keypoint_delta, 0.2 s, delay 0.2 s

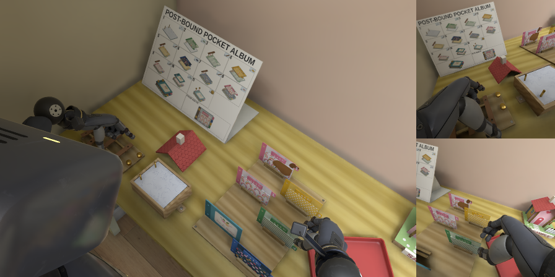R 239 778 296, -31 91 29, 68 0 73, 19, tips 15 30 124, 24 64 125, 6 64 125, -10 40 66, -22 39 59. L -251 837 592, 31 91 -27, -67 0 -74, 66, tips 15 9 124, 15 -99 126, 6 -44 74, -10 -40 66, -21 -39 59. Base. Camera 896, 2 80 60, 100 -2 0

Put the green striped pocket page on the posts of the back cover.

R496511505498501496504501503t500500500i500500500m500500500r500500500l500500500 L500500500496500497504500503t500500501i500497499m500500500r500500500l500500500 B500500500
